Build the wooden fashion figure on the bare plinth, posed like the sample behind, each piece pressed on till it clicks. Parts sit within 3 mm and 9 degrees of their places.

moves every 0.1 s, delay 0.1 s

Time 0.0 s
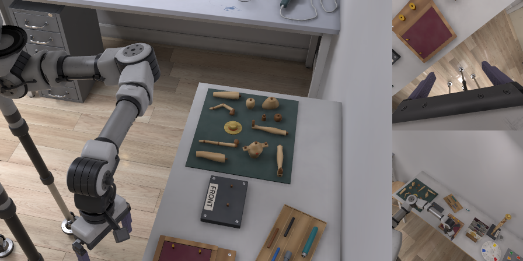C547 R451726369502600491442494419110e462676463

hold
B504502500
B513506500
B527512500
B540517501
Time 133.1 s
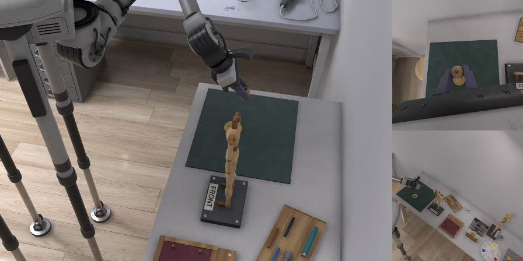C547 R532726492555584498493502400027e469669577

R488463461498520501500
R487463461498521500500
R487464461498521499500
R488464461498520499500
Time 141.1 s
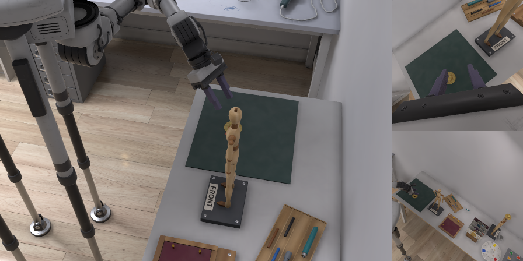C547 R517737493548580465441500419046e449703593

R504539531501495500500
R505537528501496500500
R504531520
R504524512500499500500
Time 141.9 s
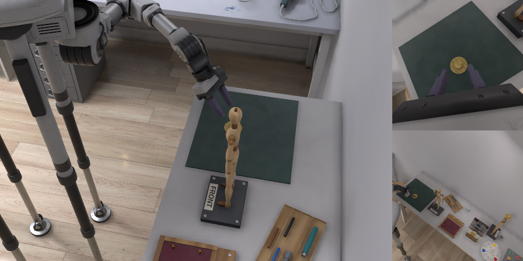C547 R520758505550580468446501416046e436714596

hold
hold
R505509497
R509518494500500501500
R512523493
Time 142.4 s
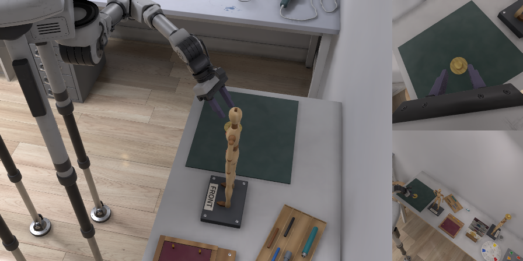C547 R522760504550580468446500416046e438717594

R511523493
R509519494
R507514496
R504508497
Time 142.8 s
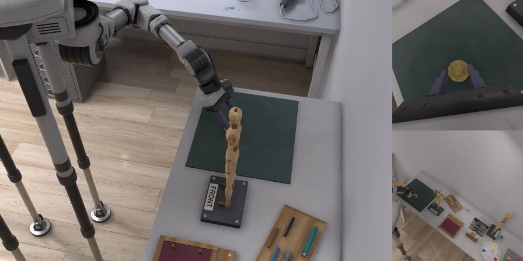C547 R526769502550581468446500416046e442721592

R502504499
hold
hold
R500500500
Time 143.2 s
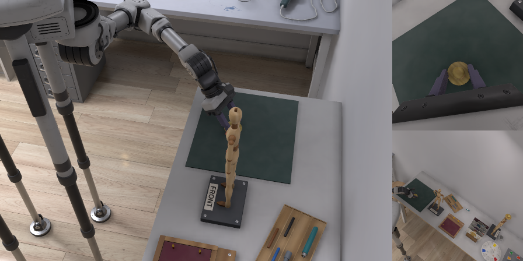C547 R527770501550581468446500416046e443722592

hold
R500500500500500500460
R500500500500500500460
R500500500500500500460
R500500500500500500460
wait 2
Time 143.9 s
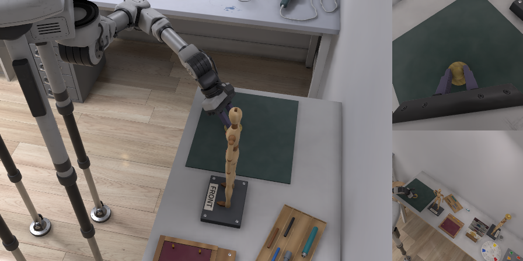C547 R527770501550581468446500416027e443722592

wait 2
R500495500
R500489499
R499478496
R499469493
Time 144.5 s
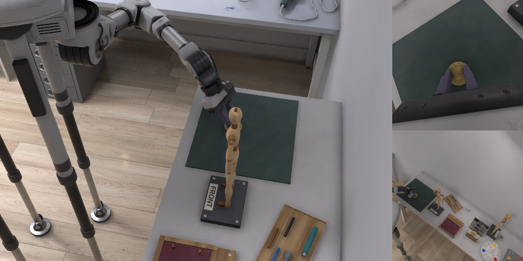C547 R527764500550581468446500416027e444720592

R496461485501501500500
R494455477501503500500
R494453473500504500500
R494454472500504500500
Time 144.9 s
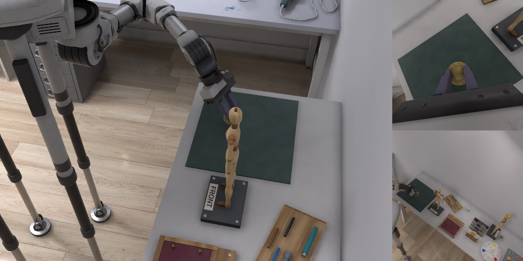C547 R525748492549581467443501418027e454711590

R493454471500504501500
R493454470500505501500
R493455470500505500500
R493455470500505500500
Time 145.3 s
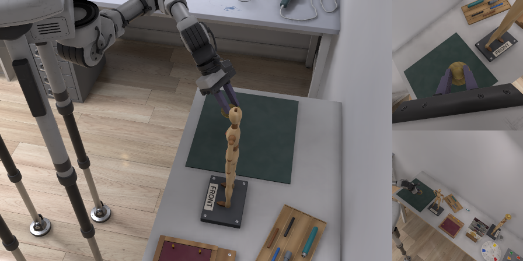C547 R522728480546582465438501422027e466698584

R493455470499505500500
R493455470499505500500
R493456470500504500500
R493456469500504500500
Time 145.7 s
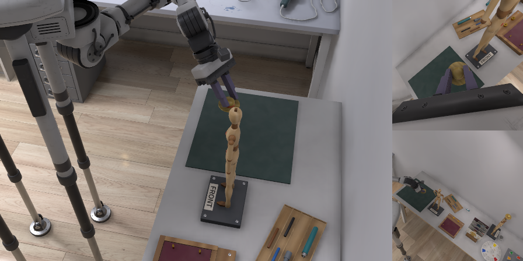C547 R519709467543581461433500426027e477685575

R493456469500505500500
R493455469500505500500
R492456469500505500500
R492457468499504500500
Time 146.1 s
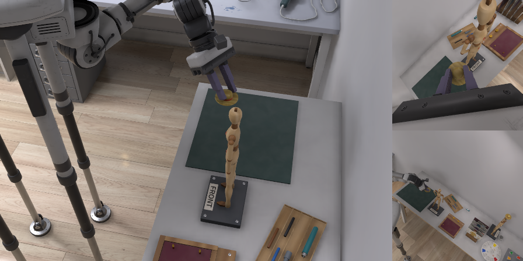C547 R516691454540582459428500431027e485672563

R493459469499504500500
R493461471500503500500
R494467475500502499500
R495475479e509490474
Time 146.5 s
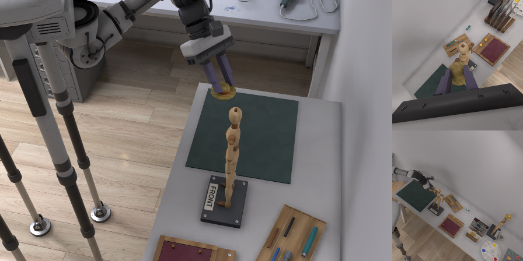C547 R514674442539582457425501434027e488660551

R497486485499501500500e511502479
R498496490e510507485
R499503495
R500504498
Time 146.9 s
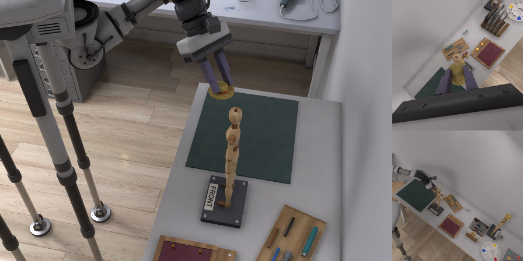C547 R513671437538581456425500434027e492662544

R500503500
R500502500
hold
hold
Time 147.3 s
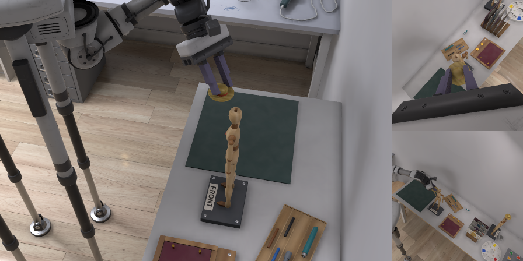C547 R513672437538581456425500434027e492662545

hold
R504501495
R509502490
R513503485
R514503484
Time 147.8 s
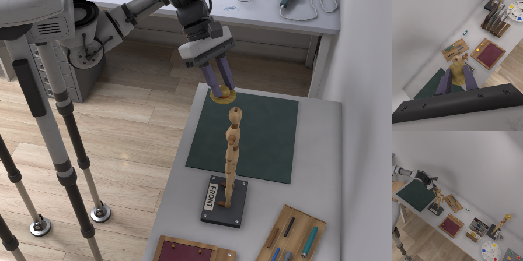C547 R516673433538581456425500434027e493662541

R512503486
R510502489
R507502493
R504502496
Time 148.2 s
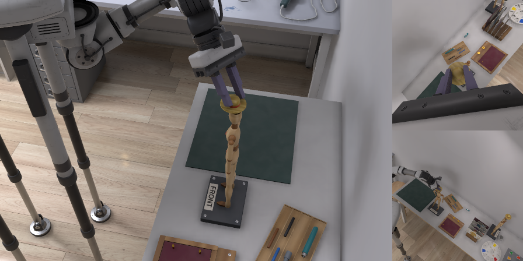C547 R520674429538581456425500434027e495662537

R502503498
R501504499
R500505500
R500505500
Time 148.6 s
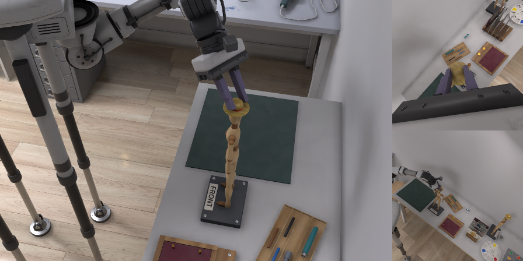C547 R521675428538581456425500434027e495663537

R500506500
R500506500
hold
hold
